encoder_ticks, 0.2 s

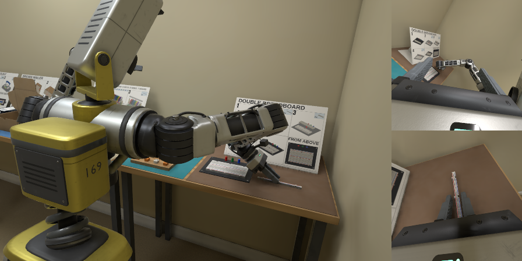R joints 97 40 -129 82 -118 96 139, 487 -443 20, -3 -81 -59, -100 3 0, 22. L joints 60 46 -9 124 -73 63 25, 366 106 431, 31 -95 -7, -85 -31 42, 110. Torso joints 332. Base. Camera -423 -450 473, 89 34 -30, 37 -93 4
3149,2507,577,2982,704,3135,3628,22,2731,2566,1950,3459,1216,2770,2338,110,332,0,0,2048

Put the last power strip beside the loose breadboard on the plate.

3149,2508,577,2983,704,3135,3628,0,2730,2566,1950,3459,1216,2770,2338,110,332,0,0,2048
